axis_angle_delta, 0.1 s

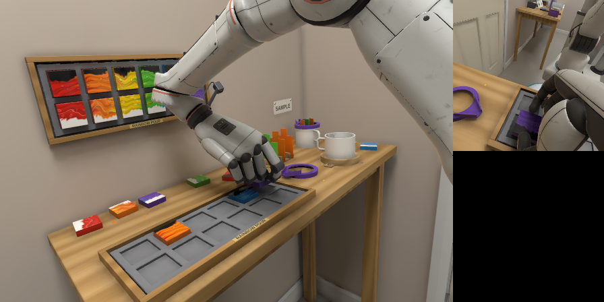R 562 -2 37, 11 -38 -92, -96 -27 0, 26, tips 23 33 156, 24 97 156, 9 64 89, -14 60 80, -31 59 72. Base. Camera 44 326 280, 87 -42 -26, -45 -89 -10

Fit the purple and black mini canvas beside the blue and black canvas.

position: 0.1 -0.2 -0.2; rotation: 0.90 -0.36 0.25 1.1; gripper: 1.1; thumb: 0.0 0.5 -0.2; index: 0.1 -0.5 -0.2; middle: 0.0 -0.1 0.0; ring: 0.0 0.0 0.0; little: 0.1 0.0 0.1
base: 0.0 0.0 0.0
